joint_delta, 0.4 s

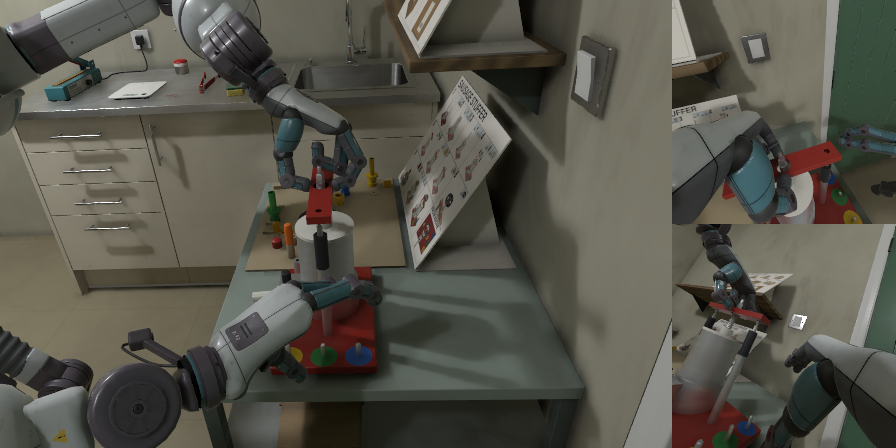R joints 86 67 -69 104 37 1 48, 823 -255 974, 54 51 -67, 63 28 72, 119, tips 21 -14 152, 30 130 154, 6 130 154. L joints 141 30 -109 102 70 -51 93, 808 -62 1082, 2 -37 -93, -100 -4 -1, 15, tips 24 -34 133, 26 -82 135, 9 -56 79. Torso joints 407. Base. Camera 875 -734 1419, -6 86 -51, 100 4 -6

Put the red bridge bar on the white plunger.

Rt500500500i500500500m500500500 L486502499503481506511485t501489496i502513495m500501501 B500500500
